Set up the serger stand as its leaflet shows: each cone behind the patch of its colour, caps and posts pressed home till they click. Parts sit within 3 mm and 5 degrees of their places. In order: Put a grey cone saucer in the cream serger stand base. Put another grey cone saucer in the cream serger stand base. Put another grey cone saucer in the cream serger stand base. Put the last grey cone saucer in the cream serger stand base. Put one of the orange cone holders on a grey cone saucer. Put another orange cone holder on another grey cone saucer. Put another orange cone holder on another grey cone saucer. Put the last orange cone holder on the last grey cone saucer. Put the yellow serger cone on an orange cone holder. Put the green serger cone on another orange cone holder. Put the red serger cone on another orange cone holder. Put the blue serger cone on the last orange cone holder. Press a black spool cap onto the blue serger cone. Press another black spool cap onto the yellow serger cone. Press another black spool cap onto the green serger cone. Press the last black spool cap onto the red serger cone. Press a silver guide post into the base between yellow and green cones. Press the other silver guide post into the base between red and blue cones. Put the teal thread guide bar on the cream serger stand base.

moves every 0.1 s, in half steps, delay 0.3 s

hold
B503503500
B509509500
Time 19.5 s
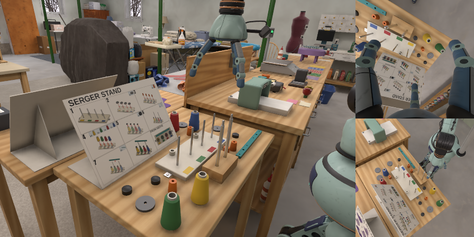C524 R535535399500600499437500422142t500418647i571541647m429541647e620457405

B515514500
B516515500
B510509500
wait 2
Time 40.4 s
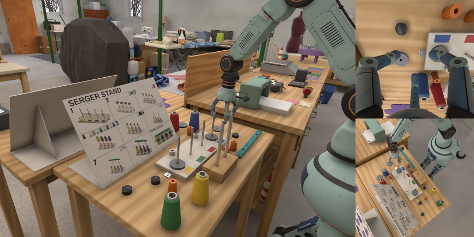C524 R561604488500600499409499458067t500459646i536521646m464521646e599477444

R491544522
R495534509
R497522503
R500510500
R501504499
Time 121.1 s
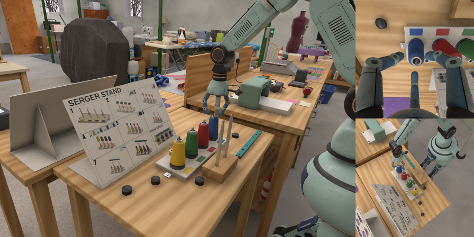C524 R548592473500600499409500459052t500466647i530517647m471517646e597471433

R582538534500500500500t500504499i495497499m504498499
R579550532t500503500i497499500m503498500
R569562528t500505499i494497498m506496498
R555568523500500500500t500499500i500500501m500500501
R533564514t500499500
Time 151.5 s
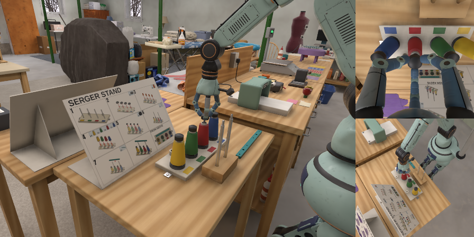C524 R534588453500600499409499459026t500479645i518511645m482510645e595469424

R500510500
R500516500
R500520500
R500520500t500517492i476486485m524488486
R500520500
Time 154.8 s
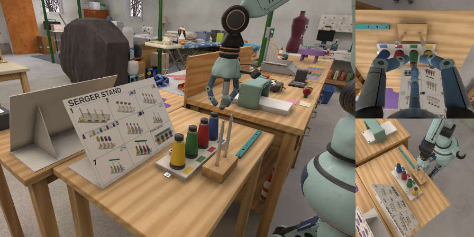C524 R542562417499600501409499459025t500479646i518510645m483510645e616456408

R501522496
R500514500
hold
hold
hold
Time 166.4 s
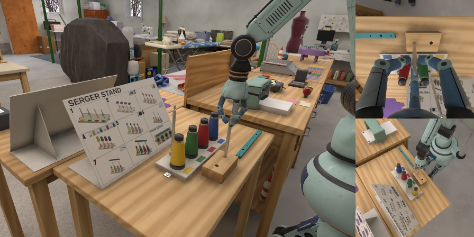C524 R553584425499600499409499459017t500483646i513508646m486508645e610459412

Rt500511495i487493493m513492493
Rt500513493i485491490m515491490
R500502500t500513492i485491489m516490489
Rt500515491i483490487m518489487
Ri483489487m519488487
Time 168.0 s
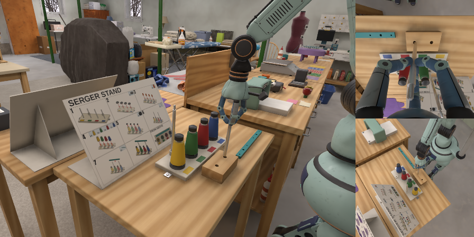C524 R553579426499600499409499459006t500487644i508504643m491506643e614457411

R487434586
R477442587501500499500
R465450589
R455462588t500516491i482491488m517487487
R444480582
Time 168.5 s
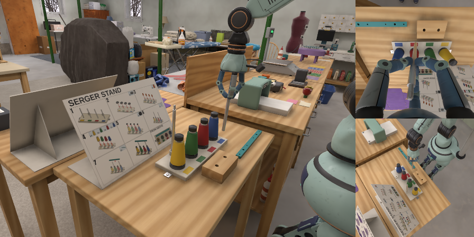C524 R551561443499600498409498459006t500487644i508504643m491506643e621455410

R441500571
R442524555
R447546541
R457570526
R468584517
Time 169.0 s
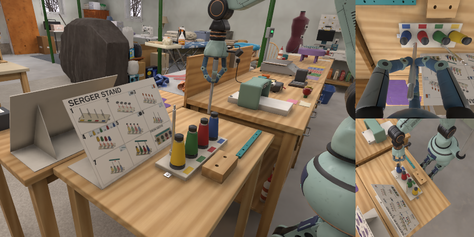C524 R538555465500600499409499459006t500487644i508504643m491505643e608461420

R482580508
R492564503
R497546500
R501532499
R501522499
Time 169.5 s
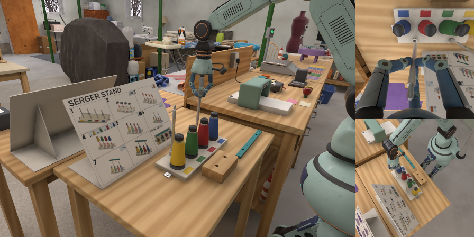C524 R529574470500600499409499459006t500487644i508504643m491505643e595471429

R500514500
R500508500t500517490i483490488
hold
hold
hold
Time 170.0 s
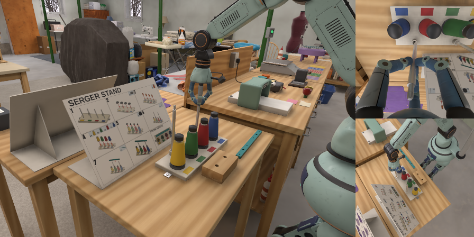C524 R529581470499600499409499459006t500487644i508504643m491505643e592473431

R499500499501500499500
R497502497505500494500
R497506497508500494500
R499508499
R499510499
R500512500
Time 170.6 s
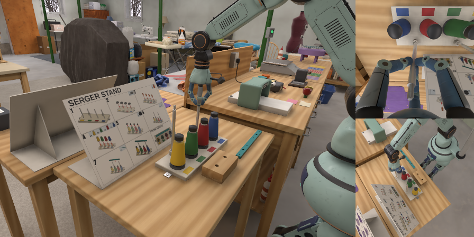C524 R528582470502600502409502459006t500487644i508504643m491505643e591474431

R500512500
R501510499
R501510499
R500512500
R500510500
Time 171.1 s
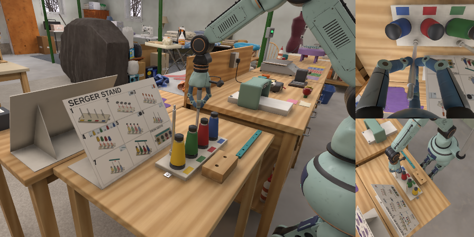C524 R528585470502600503409503459006t500487644i508504643m491505643e590475431

R500504500i484490488m517486486
hold
hold
R500508500
R500514500
R500518500
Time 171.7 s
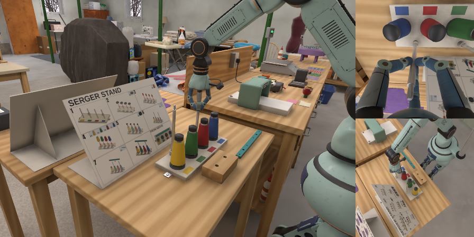C524 R528587470502600503409503459006t500487644i508504643m491505643e589476431

R500520500
R500522500i484491489m517487487
R500522500t500516491i482491487m518490487
hold
hold
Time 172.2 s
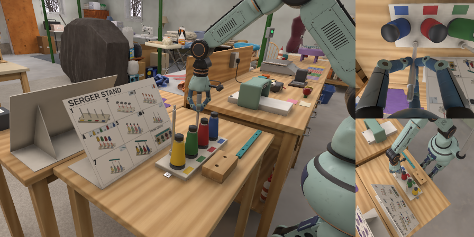C524 R528589470502600503409503459005t500487644i508504642m491505643e588476432

R499508501
R499496501
R499494501
hold
hold
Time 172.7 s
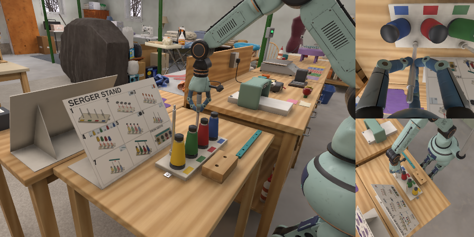C524 R528589470502600504409503459005t500487644i507504642m491505642e588477431

R500498500t500508496i491495495m510494495
Rt500500499i499500500m501500500
Rt500498500i502501500m498501500
Rt500497500i502501500m498501500
R500490500
R500476500
R500454500
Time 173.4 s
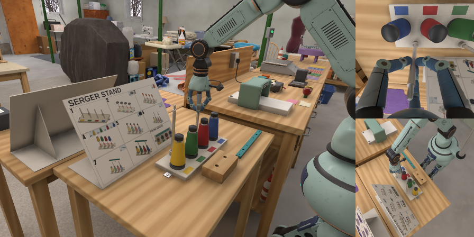C524 R528588470502600503409503459009t500485645i509505643m489506643e589476431

R500436500t500501500
R501428501
R504434501
R513448506
R526464513t500496501i506504502m495503502
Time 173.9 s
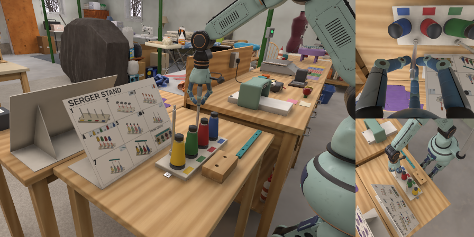C524 R528579470502600503409503459012t500483645i510505643m488507643e592473429

R548488522497500500500t500494501i508505502m494504502
R566508525t500492502i510506503m491505503
R580528525t500494501
R587540523499498501500t500494501i507504501m493504501
R590548514
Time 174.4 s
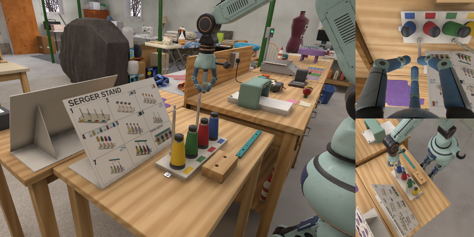C524 R536568473502600502409502459023t500479645i516509645m484510645e601467427

R590552509t500495500i506503500m495503500
R588556502499500499500
R585560496t500495500i505503500m495503500
R582562491499500501500
R581564485t500497500
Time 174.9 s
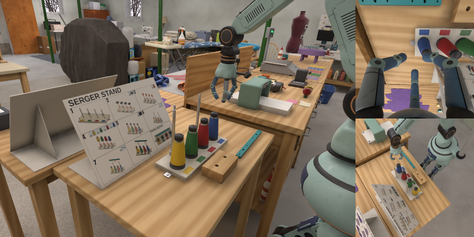C524 R557578478500600501409501458040t500472647i524514646m476514646e608464428

R578566479
R573568477499500499500
R567570474497500500500
R557572473
R539566478
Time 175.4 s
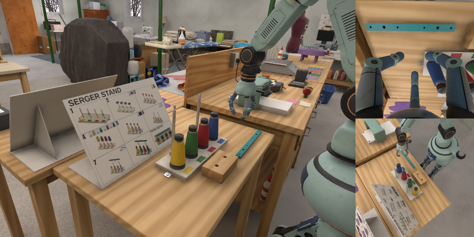C524 R582597474500600500409500458051t500466647i529517646m471517646e611464433

R522556488
R511542494
R503526497
R500512500
hold
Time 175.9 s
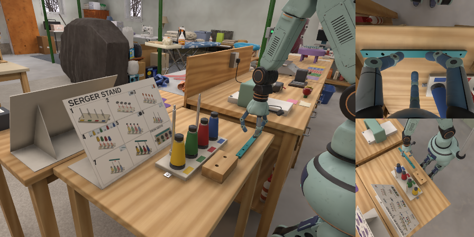C524 R593613469499600499409499458052t500466647i529517646m471517646e609470441

hold
hold
R497510500
R497522500501502501500
R499530501
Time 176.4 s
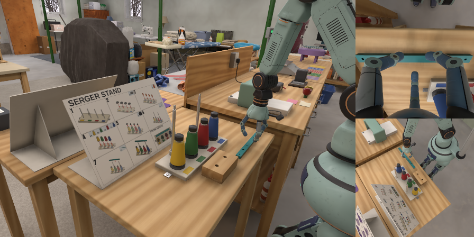C524 R593617469500600499409499458052t500466647i529517646m471517646e607472444

R500530500t500506500i495498500m505497500
R500522500t500512500i490495500m510494500
R500514500t500512500i490495500m510494500
Ri490494500m510495500
Rt500503499i496498499m504498499
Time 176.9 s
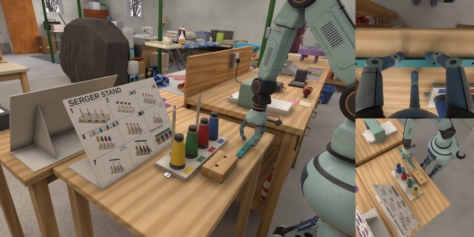C524 R593623469499600499409499459046t500469647i527516646m473516646e604476448

Rm503498498
hold
R500498500t500502499i499501499
R500488500m503497498
R499474499
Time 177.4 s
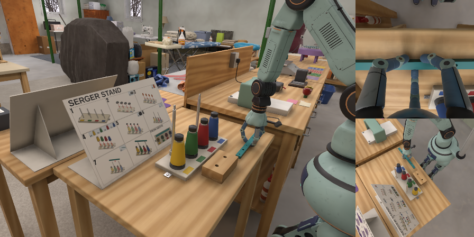C524 R593624469499600500409499459030t500478646i519511646m479512647e604477449

R496454499
R489434498
R474418493i498500499
R460412491t500503499i496500499m505496498
R446412488
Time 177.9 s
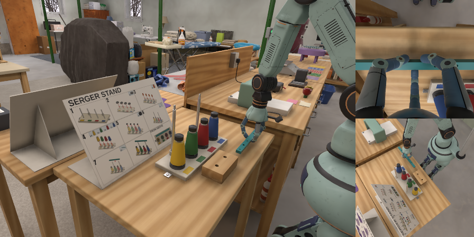C524 R592616469499600500409499459030t500478646i520511646m479512646e606473445

R437418486499500499500i496498499m505497498
R430426485t500503499i497498499
R426432484
R421434482
R418438483i497500499
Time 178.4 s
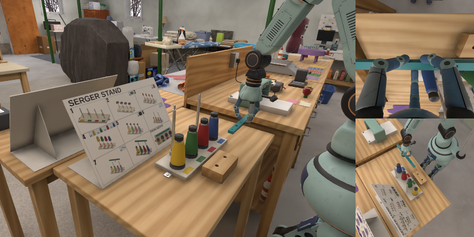C524 R579594466499600500409499459028t500479646i518510645m479512646e613462427

R416444480m506497498
R413448480
R413450480
R410450480m505496498
R410454480
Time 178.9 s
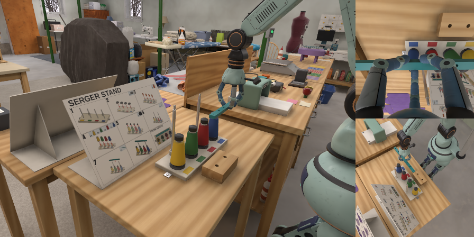C524 R557577460500600500409500459028t500479646i518510645m479512646e612460420

R408458479
R410464480i497501499
R416472483
R430484485
R447498487
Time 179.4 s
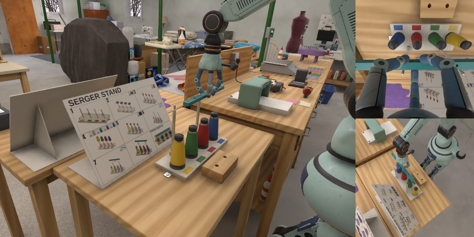C524 R532564455500600499409500459028t500479646i518510645m479512646e604463420

R467510492
R483518495
R493520499
R497516500
R500508500
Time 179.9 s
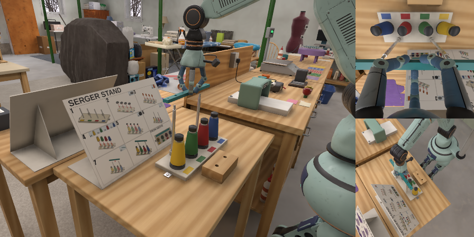C524 R517563451500600499409500459028t500479646i518510645m479512646e593469421

hold
hold
R501500501501500501500
R503502500504500501500
R504504498504502501500
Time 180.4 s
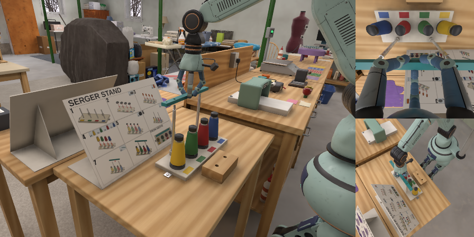C524 R517566451499600499409499459028t500479646i518510645m479512646e592470422

R504506498
R500508500503500500500
R500510500
R500512500
R500512500
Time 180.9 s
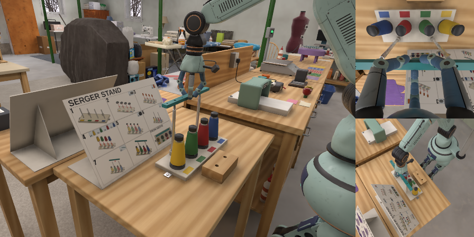C524 R518567451498600502409499460028t500479646i518510645m479512646e593469421

R500510500
R500510500
R500512500
R500512500
R500510500
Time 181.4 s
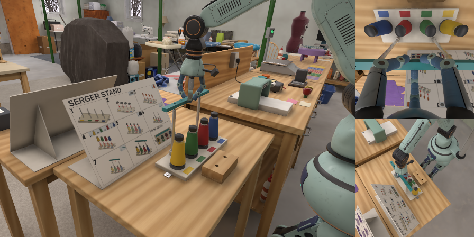C524 R517570451499600502409500459028t500479646i518510645m479512646e592470421

R500506500
R500506500
hold
R500498500
hold
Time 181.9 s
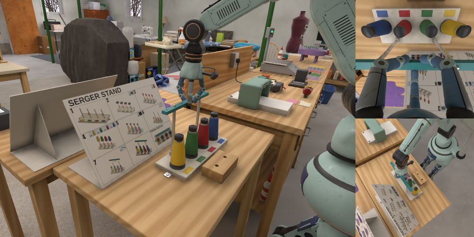C524 R517573451499600502409500459028t500479646i518510645m479512646e591471422

R500500500
Ri497502500m506497498
hold
hold
Rt500501499i498501499m505497498
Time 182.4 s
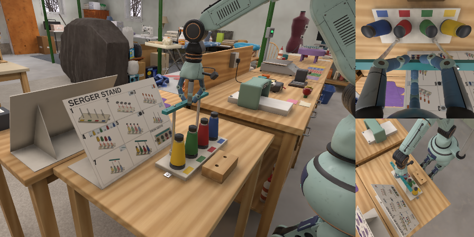C524 R517572451499600502409500459028t500479646i518510645m479512646e591471421

R500502500t500501500i499500500m502499500
Rt500499500i501501500m499500500
Rt500497500i503502500m497502500
Rt500494500i505503500m496502500
Rt500486501i511507501m490506500
Rt500489501m493504500
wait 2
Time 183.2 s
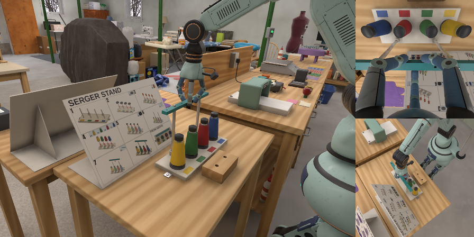C524 R517573451499600502409500459037t500474646i522512645m476514647e591471422

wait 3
Rt500499500i501500500
R500490500
R500476500t500498500i502501500m498501500
R503452497
R507434495497500500500t500497500i503502500m497502500
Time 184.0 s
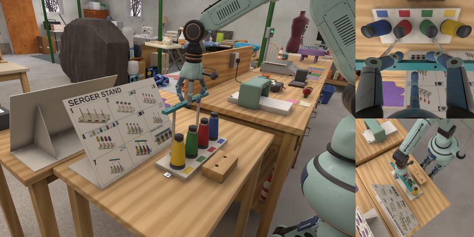C524 R517573451499600502409500459054t500465647i530517646m470517647e591471422

R516428488
R529434480497500497500t500497500i503502500m497502500
R545448468497500497500
R556464459496500499500t500497500i503502500m497502500
R559478459m498501500
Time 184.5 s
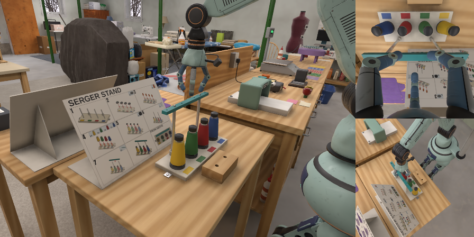C524 R519559450498600501409499459061t500462647i533519646m467519647e596467419

R551490465t500498500
R536496476
R522498485
R510500492
hold
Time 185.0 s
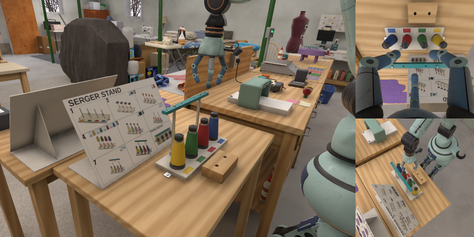C524 R534550440499600499409499459068t500458647i536521646m464521646e612458412

hold
R500500500
hold
hold
hold
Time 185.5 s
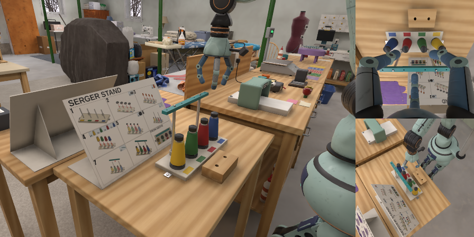C524 R536550438499600499409499459068t500458647i536521646m464521646e613458412

hold
hold
hold
hold
hold
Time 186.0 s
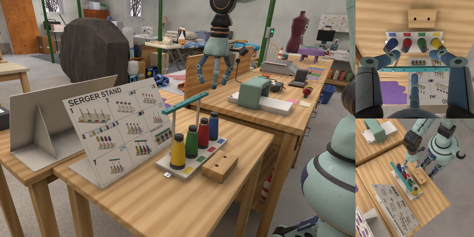C524 R536550438499600499409499459068t500458647i536521646m464521646e613458412

hold
hold
hold
hold
hold
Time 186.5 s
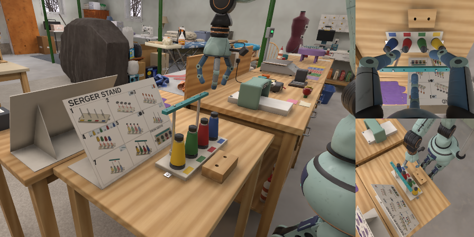C524 R536550438499600499409499459068t500458647i536521646m464521646e613458412

done
